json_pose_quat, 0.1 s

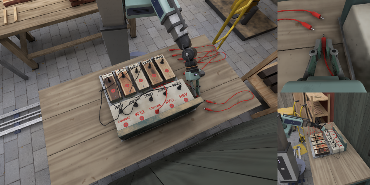R 270 -643 840, 14 -81 -58, -98 -17 0, 12. Base. Camera -105 -936 1606, 5 41 -91, 99 -13 -1
{"arm": {"position": [0.270, -0.643, 0.840], "rotation": [0.296, 0.680, -0.571, 0.353], "gripper": 0.012}, "base": [0.000, 0.000, 0.000]}

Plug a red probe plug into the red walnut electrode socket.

{"arm": {"position": [0.269, -0.642, 0.874], "rotation": [0.291, 0.665, -0.610, 0.318], "gripper": 0.000}}
